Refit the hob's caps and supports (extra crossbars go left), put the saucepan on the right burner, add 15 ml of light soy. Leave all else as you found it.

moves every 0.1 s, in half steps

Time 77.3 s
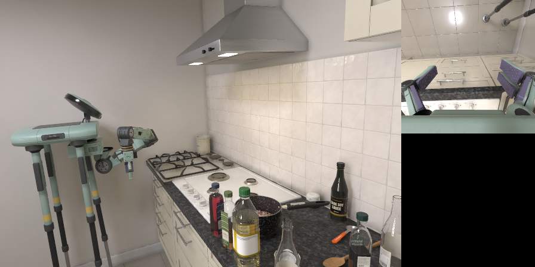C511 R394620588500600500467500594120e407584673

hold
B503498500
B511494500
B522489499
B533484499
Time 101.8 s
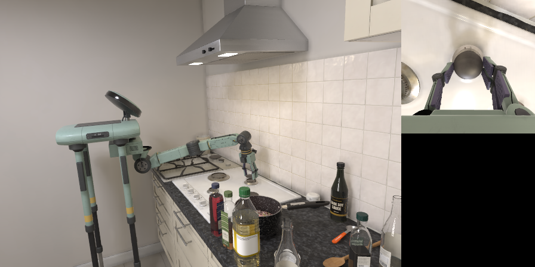C511 R567642624515598513566500425060e483603661

R504528502
R500518500
R498508499
R500502500
hold
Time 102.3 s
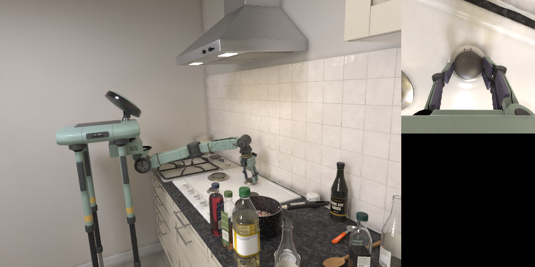C511 R568647624515598513566500425060e483606663

hold
R500500500500502500514
hold
R500500500500500500500
hold
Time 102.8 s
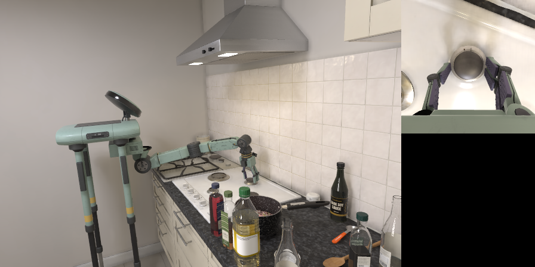C511 R568647624515598513565500424075e483606663

hold
hold
R500494500
R498462504
R495430513500500500491e490460492
R483430541499502502500e487458531
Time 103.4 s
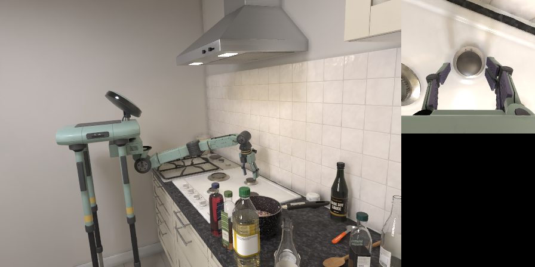C511 R567639625515598513565500424074e482602661

R473448571499504502500
R465474590499506502500
R460492598498506504500
R459500600498506504500e471500613
R461502601498506506500e465498600
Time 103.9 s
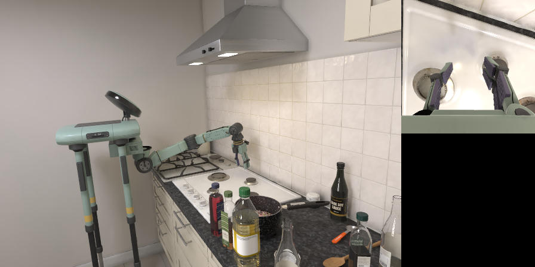C511 R558632648515598511561500421066e477598689

R460500602498506506500e461502594
R460500598497506503500e460504587
R460502598498506504500e456506581
R458502602498506506500e454508576
R460500598498506506500e453506567
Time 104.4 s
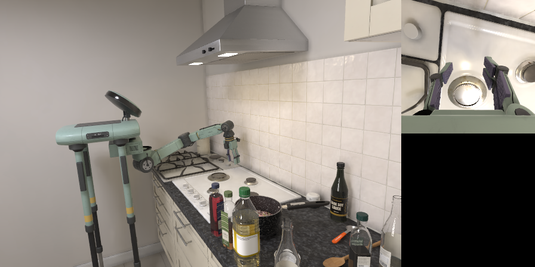C511 R546632675512599508556500417066e464599713

R461500599498504504500e450508564
R461500599498504504500e448510559
R461500599498506504500e441494554
R460500598498506504500e437482548
R459498600498506504500e441488543
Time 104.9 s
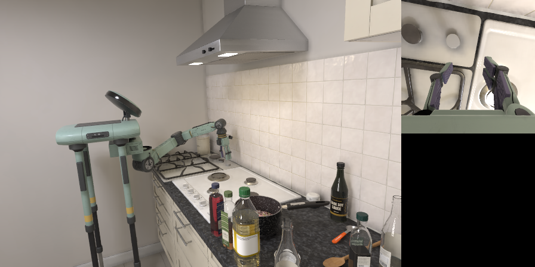C511 R535632703510599506552500414066e448598729

R460500596498506504500e447504539
R461502599498506504500e451508536
R463500595499506502500e455508531
R463498589499506502500e457504526
R470500574
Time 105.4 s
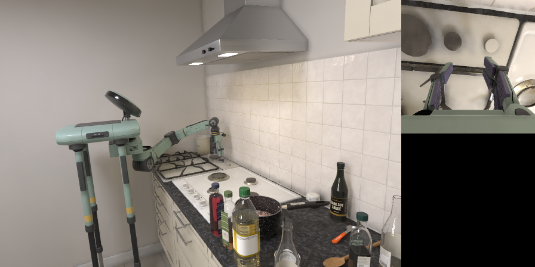C511 R524631729508600504546499411066e435600739

R478500554501502503500
R489500528
hold
R500500500500500500500
hold
R504504502
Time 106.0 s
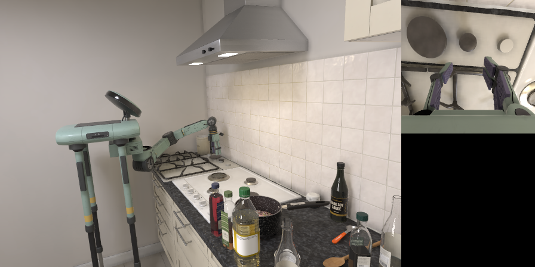C511 R521631736507600504545500411066e432601740

R522516509
R540530519
R540538519
R531538515
R521536511e512512496
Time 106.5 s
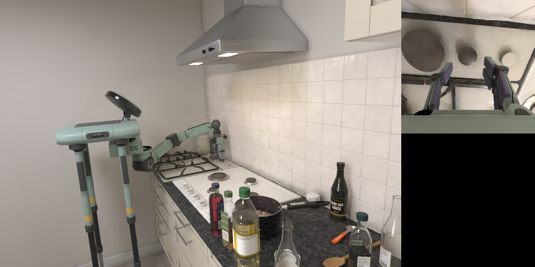C511 R529639740507600503545500411066e438605738

R513534505
R506532502
R504530502
R502520501
hold
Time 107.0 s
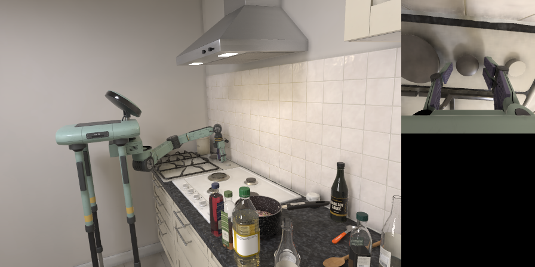C511 R531647741507600504545500411066e439608738

hold
R500498500500500500477
hold
hold
hold
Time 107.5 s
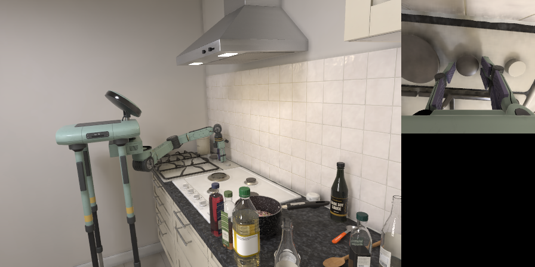C511 R531647741507600504545500411050e439608738

hold
hold
hold
R500500500500500500493
R500500500500500500504
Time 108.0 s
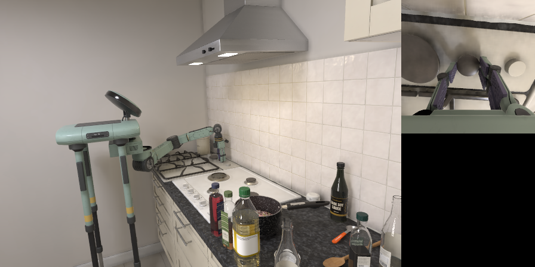C511 R531647741507600504545500411047e439608738

hold
hold
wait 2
R499462497
R498424488500502500500
R490420461500504500500e503456486
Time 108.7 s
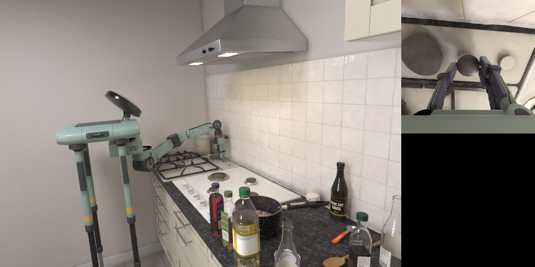C511 R531637739507600503545500410047e440605737

R483442432500508500500e494464493
R476468410500510500500e489480500
R474490401499512502500e490494502
R474500394499512502500e497500501
R474502394499512502500e505500498
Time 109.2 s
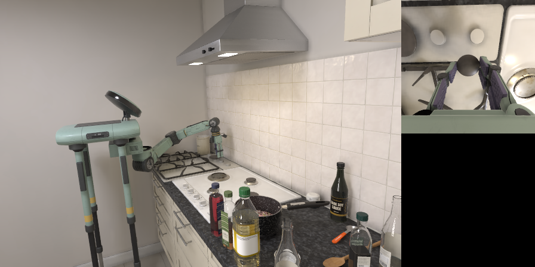C511 R524631713508600504535501406047e438599737

R474502394497512501500e509498495
R474502394497512501500e515500491
R473502393497512501500e519496486
R474502394499512502500e522494483
R474500394500514500500e528492479
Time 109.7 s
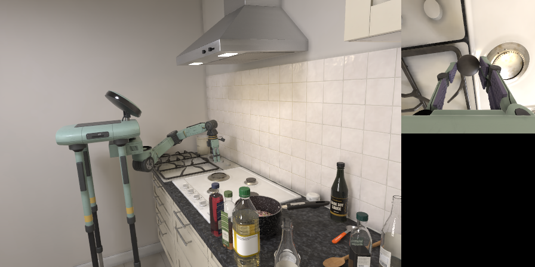C511 R517631684508600503524501403047e442598734

R474500394498514499500e531494476
R475500399497512501500e533492472
R474502394497512501500e536486465
R474502394500512500500
R475500399500512500500
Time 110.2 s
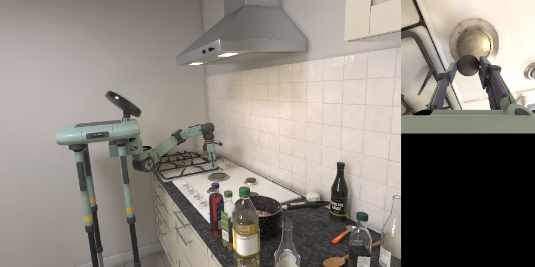C511 R510632655508600502512501401047e452595725

R475500399497512501500e543492453
R474500396497512501500e541486448
R473500393500512500500e542484440
R474500396500512500500e542486435
R475502399498512499500e540488434
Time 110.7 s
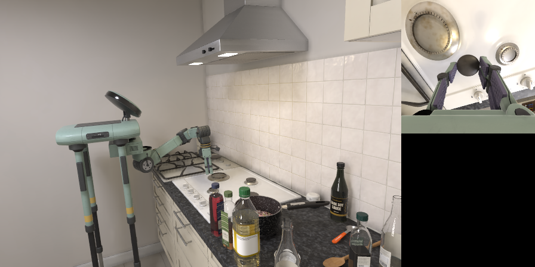C511 R503632626508600501501501400047e463591709

R475502397498512499500e538488429
R475500399498512499500e533486425
R475500403499512502500e530492426
R480500423500510500500e523496438
R488500445498506499500e516500457
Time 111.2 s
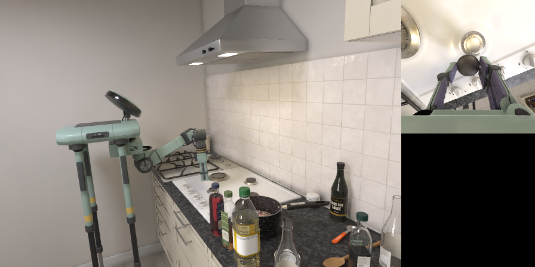C511 R497632602508600500491501400047e472588690

R493498469e507498479
hold
R500500500
hold
R504502502
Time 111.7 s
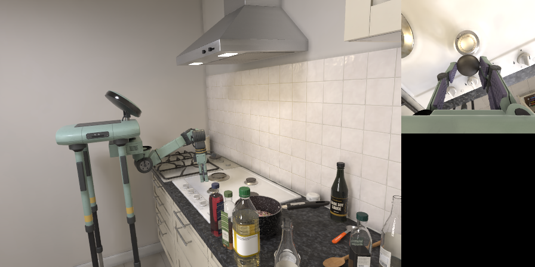C511 R497632599508600499490500400047e473588687

R526516500
R546532499
R548540500
R535540499e509518495
R518536499
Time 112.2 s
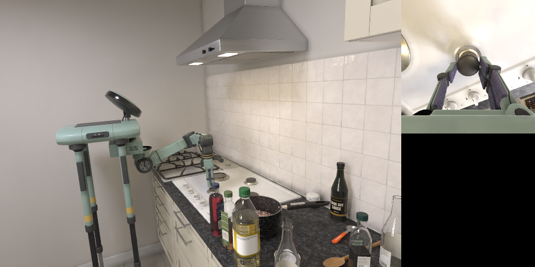C511 R507641599507600499491500400047e476593685

R507534499
R502528501
R500518500
hold
hold
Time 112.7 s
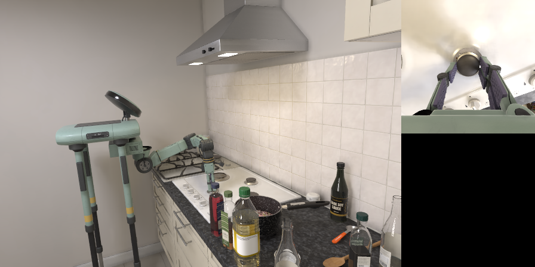C511 R507646599508600499490500400047e477596686

hold
R499500502500500500514
hold
hold
hold
hold
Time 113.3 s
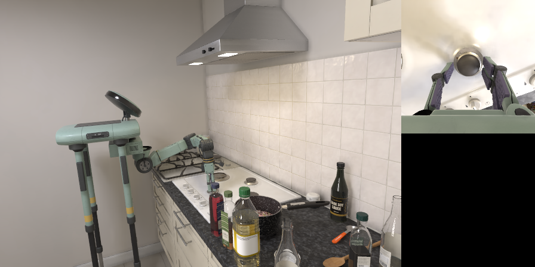C511 R507646599508600499490500400061e477596686

hold
R500480500
R500446504e490470498
R500430526500498500540e482464512
R502436557501494498540e475472539
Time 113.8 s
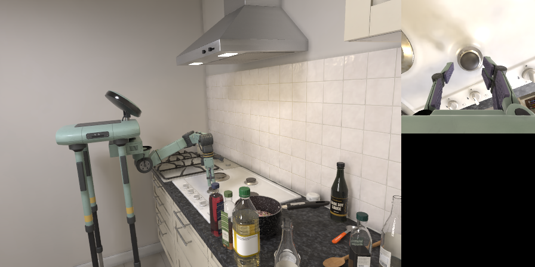C511 R507637602508600499491500400062e475592687

R503458581500490500540e470484563
R503482597500488500540e466496577
R505498599501488498540e464504578
R504502601503488499537e461508575
R502502605502488501500e454508574
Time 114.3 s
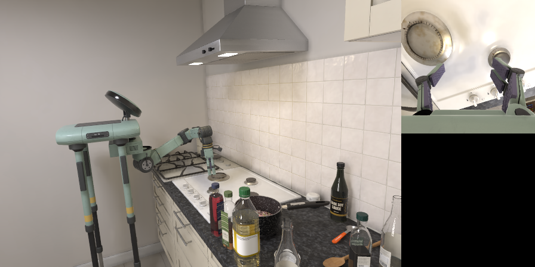C511 R508631627510600500502500400100e465591707

R503500603500488500500e451508571
R505500599500488500500e453510563
R504500601503488499500e451512560
R504500601503488499500e449512555
R503500603502488501500e448514552
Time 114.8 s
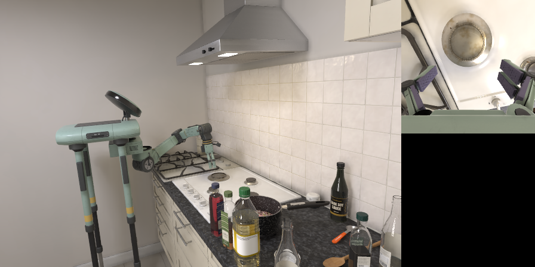C511 R509631655511599501513500401120e451594725

R505500604502488501500e447514550
R504500601501488498500e448512543
R503500603501486498500e446514541
R503500603501488498500e450510533
R504500601503488499500e453512530
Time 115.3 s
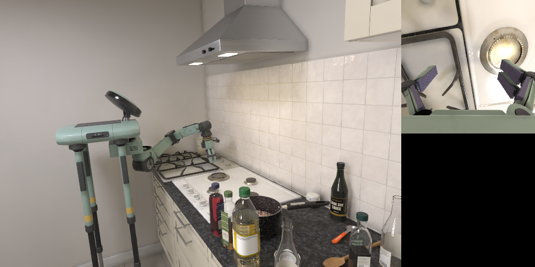C511 R509631684511599502524500403120e436598737

R504500601503488499500e457510526
R505500599501488498500e457504521
R504500601501488498500e448482515
R503500603503488499500e454480511
R503498603503488499500e463494511
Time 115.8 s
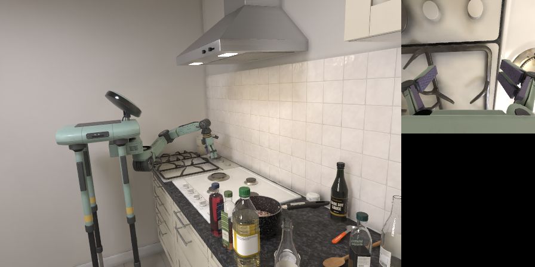C511 R510631712512599505535500406120e423597743

R503502603501488498500e474506511
R503502603501486498500e479508509
R504500601503488499500e484506507
R503500603503488499500e490504504
R504500601501488498500e492504503
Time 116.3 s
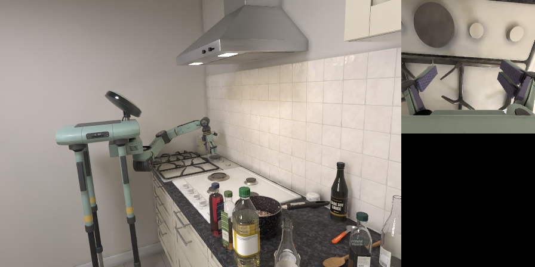C511 R511632740512599506546500411120e418599745

R503500597501488498500e499504502
R502500583503490499500e504500500
R502500564503492499500
R503498540
R502500516503498499500
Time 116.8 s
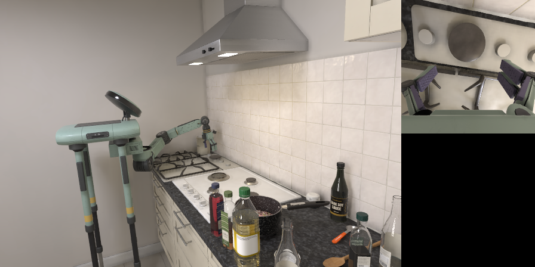C511 R511631760512599507553499415120e419600745

R501500503
hold
hold
R520522510
R537544520
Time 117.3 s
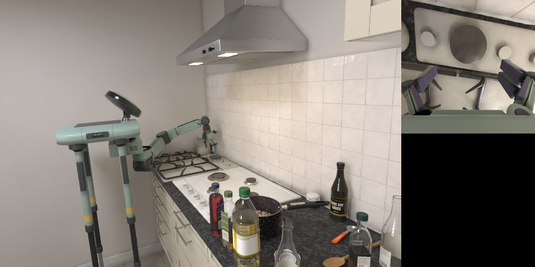C511 R513633762513599508553500415120e420601745

R539552520
R530546517
R519540512e513514499
R512536507
R507534503
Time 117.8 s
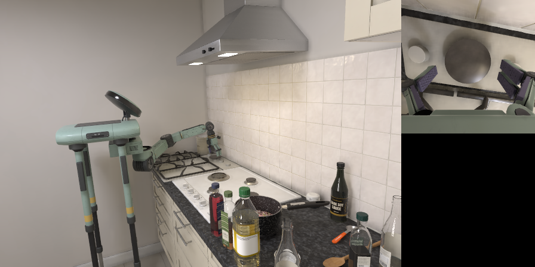C511 R520645766512599508553500415120e426606744

R506534502
R504520502
hold
hold
R500498500500500500477
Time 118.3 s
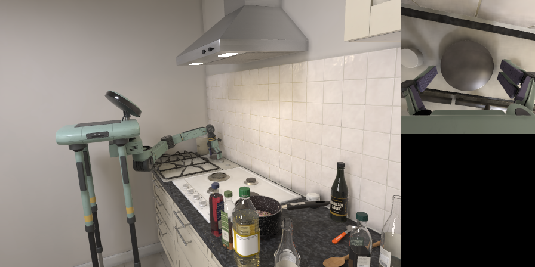C511 R521650766513599508553500415120e426609744

hold
R500500500
hold
hold
hold
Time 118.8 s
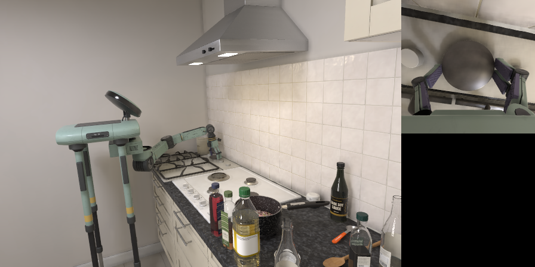C511 R521650766513599508553500415102e426609744

hold
R500500500500500500493
R500500500500500500504
hold
hold
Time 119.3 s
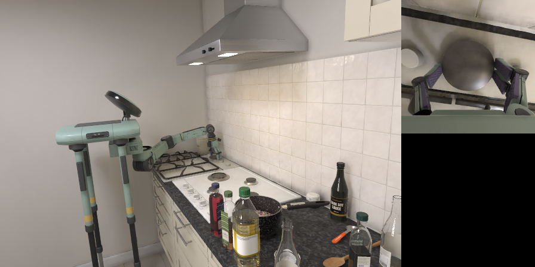C511 R521650766512599508553500415102e426609744

hold
hold
R499464497
R498428490
R493418465500504500500e500456489
R489434437500508500500e487462495
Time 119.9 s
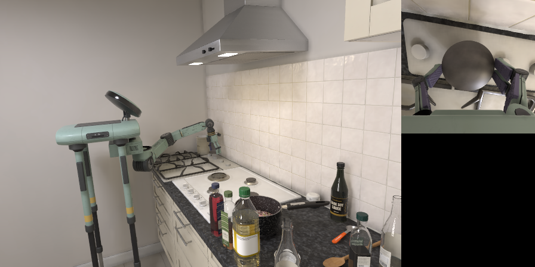C511 R520636761513599508551500414102e427603743

R487462417500508500500e480478501
R483486404500510500500e481492505
R482498397497510501500e485496505
R484498398497510501500e490496502
R484496398497512501500e498496499
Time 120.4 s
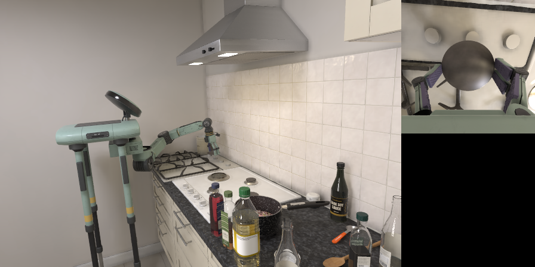C511 R516633734514599507543500410102e422600744

R483498395499512502500e502492496
R482498397500510500500e506494496
R484496398498510499500e511494494
R484496398497510501500e519492491
R484498396497512501500e524490488
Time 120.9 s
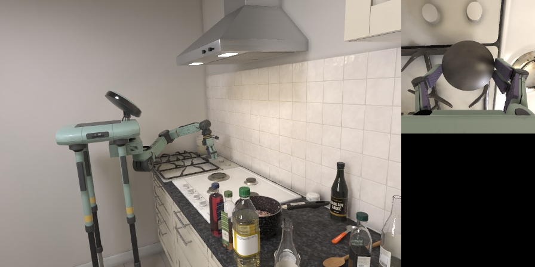C511 R511633706514599506534500406102e424598742

R483498400500512500500e525488487
R482498397500510500500e531488482
R483496395499510502500e534486480
R485496399497510501500e539484475
R484496398498512499500e539484473
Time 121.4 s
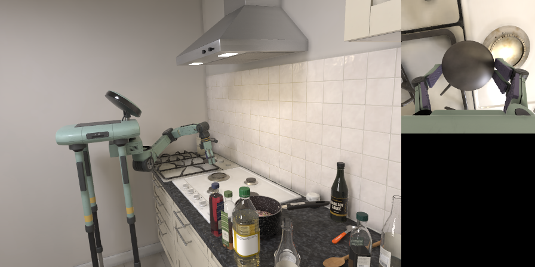C511 R507633678514599504524500403102e433594737

R483496400498512499500e543484468
R484496403500510500500e545484464
R485498411500508500500e543484464
R488498428497508501500e534488469
R490498446497506501500e525490476
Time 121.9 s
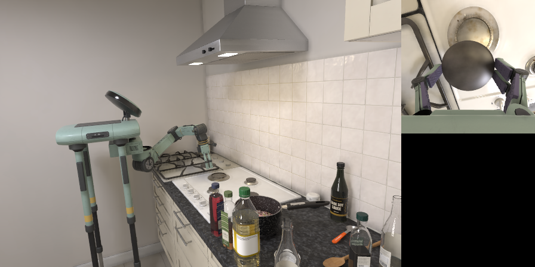C511 R503632654515599502516500401102e445589728

R494498472
R499498491
hold
hold
R534518507
